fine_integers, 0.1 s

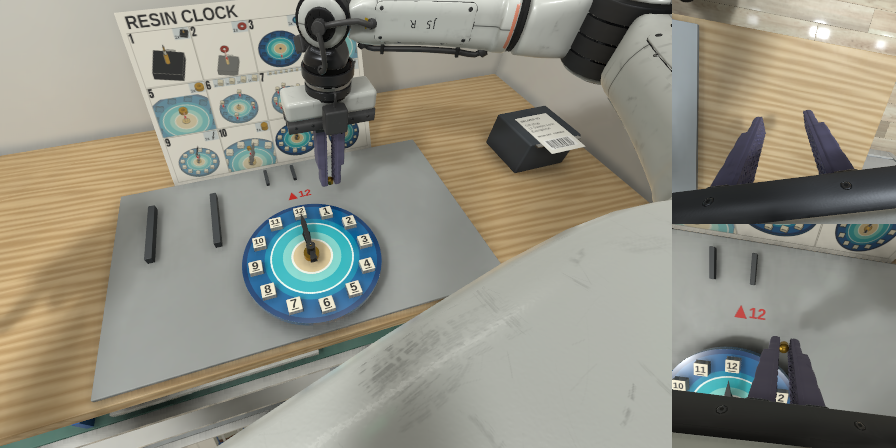R 498 -254 68, 1 0 -100, -27 -96 0, 12. L 505 316 128, 1 0 -100, -5 100 0, 50. Base. Head -32 52. Camera 134 -40 471, 52 -32 -79, -53 -85 0
49832,-25359,6806,31126,-4237,123,1190,50511,31602,12754,-856,31350,-8,5022,0,0,0,-5569,9083

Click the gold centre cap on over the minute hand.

45873,-21710,8506,31128,-4242,-28,0,50512,31609,12731,-855,31348,-4,5022,2,4,-2,-5565,9083
